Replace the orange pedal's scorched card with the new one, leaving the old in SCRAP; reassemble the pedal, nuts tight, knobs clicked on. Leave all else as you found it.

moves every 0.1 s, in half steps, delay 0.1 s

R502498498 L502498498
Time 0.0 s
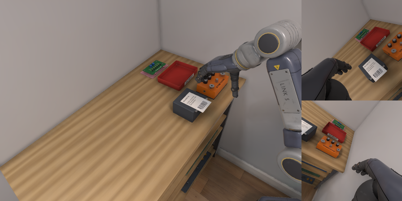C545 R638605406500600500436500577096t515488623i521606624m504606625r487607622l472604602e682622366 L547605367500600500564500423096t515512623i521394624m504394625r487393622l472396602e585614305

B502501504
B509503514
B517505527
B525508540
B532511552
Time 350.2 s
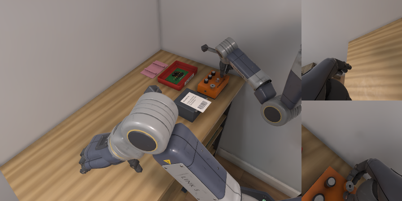C545 R581656446501600500548500588024t516528624i524567625m506566624r490542556l478542551e604630357 L470605303500600500596500473096t515512623i521394624m504394625r487393622l472396602e536614273

R500498498500404502500t499498500m500500501r500499502l500500503
R500498500502410502500
R500498500500414502500
R504498500500416500500r500500502l500500501
R502500498500416500500l500500501
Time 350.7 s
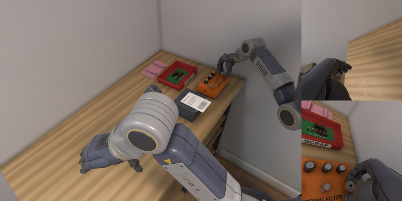C545 R581656446501600499461501592026t515527624i524568625m506566625r490541558l478542554e611629353 L470605303500600500596500473096t515512623i521394624m504394625r487393622l472396602e536614273

R502500498500416500500r500500502
R500498500502428502500m500500499r500500502l500499501
R502496500502460502500
Rm500501500r500500502l500500501
Rr500499503l501500502
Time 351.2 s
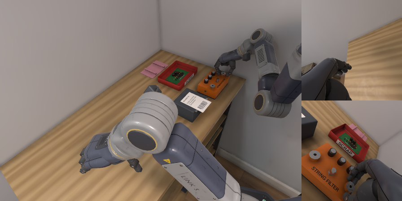C545 R580656447500600500414500551026t515527624i524568625m506566624r490541561l478541555e595628365 L469605303500600500596500473096t515512623i521394624m504394625r487393622l472396602e536614273

Rr500499503
Rt500504500i500495500m500496500r500500503l501498503
Rr500500502
R500500500500504500500i500496500m500496500
R502498498500508500500i499499500m500499500
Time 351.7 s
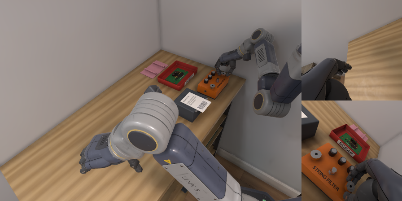C545 R581656446500600500414500550022t515529624i524565625m506566625r490540565l479540558e595628365 L470605303500600500596500473096t515512623i521394624m504394625r487393622l472396602e536614273

R504498496500524500500t500508498i499497499m500497499r500501498l500500499
R502500498500552500500t501514496i499494498m500494497r500500497l501500497
R502500498500576498500t502514496i499493498m500493497r500500497
R504500498500582500500t502514496i499493498m499491497r500500497l501501497
R502498498502582502500t501513496r500500497
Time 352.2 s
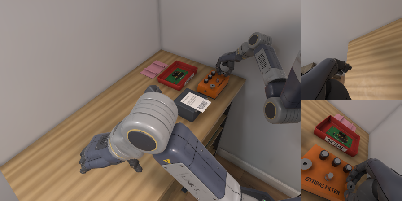C545 R580656446501600500437501578017t515532624i524563625m507565625r490540563l479539557e605630356 L470605303500600500596500473096t515512623i521394624m504394625r487393622l472396602e536614273

R502498500502584500500t501513496i499492498r500500497l500500498
R502500500500588500500r500500497l500500498
R504500498500594500500l500500498
R504500498500600500500r500501498l500501498
R504500500500608500500
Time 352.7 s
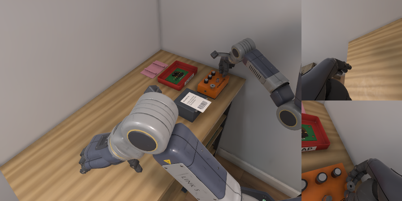C545 R580656446500600500514500599016t516532624i524563625m506564625r490540559l479540553e611629354 L470605303500600500596500473096t515512623i521394624m504394625r487393622l472396602e536614273

R504500500500612500500
R504498498500610500500i498493498m500492497r499501499l500501499
R504498498500576498500e413478530
R504498498500532498500t500512496m500493497
Ri499494498r500501499
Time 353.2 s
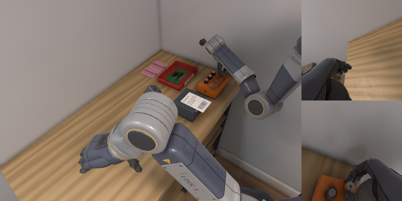C545 R580656447500600500588500548017t516532624i524563625m506564625r490541557l478542551e587626363 L469605303500600500596500473096t515512623i521394624m504394625r487393622l472396602e536614273

hold
Rt500513496r500502499
Rt500514496i499493498m500492497
R502498498500500500500
hold
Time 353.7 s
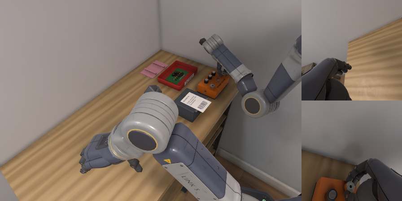C545 R580656446501600500589499545017t516531624i524562625m506563625r490543556l478542551e585626364 L470605303500600500596500473096t515512623i521394624m504394625r487393622l472396602e536614273

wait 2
Ri498494498
R502498498500492502500t500507498i499497499m500496499
R502498498500480502500t500499500i501500500m500501500
R504498496500444500500t500498500i501501500m500502500
R504500498500408500500t500497500i500503500m500503500
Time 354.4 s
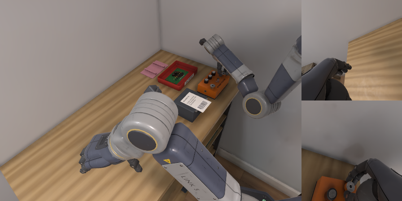C545 R580656446500600500586500550018t516531624i524563625m506564625r490543556l478542551e587626363 L470605303500600500596500473096t515512623i521394624m504394625r487393622l472396602e536614273

R504500498500392502500
R502498498500390502500
R500496498500396500500
R500496500502402502500
R500498500502408502500
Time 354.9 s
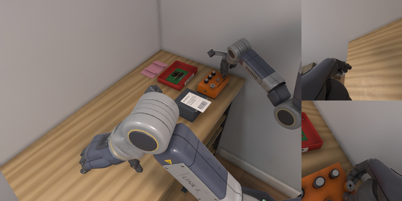C545 R581656446501600499511501599024t516528624i524566625m506567625r490543556l478542551e611629354 L470604303500600500596500473096t515512623i521394624m504394625r487393622l472396602e536614273

R502498500500414502500
R502498500500418502500
R502498500500418500500
R502498500500416500500t499499500i500501500r500500503l500500503
R502498500502426502500r500498506l500499504
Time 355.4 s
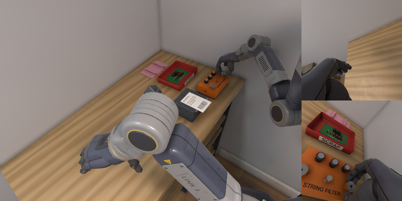C545 R581656446501600499435501576024t516528624i524566625m506567625r490543556l478542551e604629356 L470605303500600500596500473096t515512623i521394624m504394625r487393622l472396602e536614273

R502498500502460502500r500497507l501498506
R502498500500488500500i499500500r500499504
Rr500500502l500500502
Rr500500502l500500502
R502498498t500504500i500495500m500495500r500499503l500499502
